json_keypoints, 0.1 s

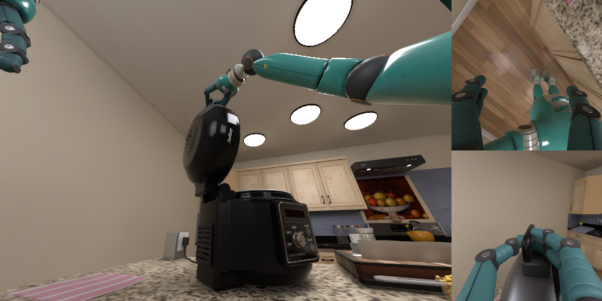R 603 -169 1533, 97 24 8, 24 -97 0, 6, tips 0 -9 144, 12 14 146, -12 14 144. L 381 242 1243, 0 0 -100, 0 -100 0, 126, tips 0 75 145, 12 -74 147, -12 -74 147. Camera 160 -29 1053, 79 -38 48, -43 -90 0
{"right": {"points": [487.0, -198.5, 1523.7, 599.8, -156.7, 1533.4, 606.1, -181.8, 1533.5], "thumb": [0.0, -9.2, 144.4], "index": [11.5, 13.9, 146.0], "middle": [-11.5, 13.7, 144.4]}, "left": {"points": [381.4, 242.4, 1362.8, 381.5, 169.3, 1242.8, 381.4, 315.4, 1242.7], "thumb": [0.0, 75.2, 145.4], "index": [11.5, -74.1, 146.5], "middle": [-11.5, -74.1, 146.5]}}

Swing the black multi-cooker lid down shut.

{"right": {"points": [488.9, -215.5, 1524.2, 602.7, -177.8, 1535.6, 607.5, -197.2, 1534.6], "thumb": [0.0, 5.2, 137.3], "index": [11.5, 0.6, 140.7], "middle": [-11.5, 10.5, 143.6]}, "left": {"points": [381.7, 241.8, 1362.9, 381.7, 168.7, 1242.9, 381.6, 314.8, 1242.9]}}
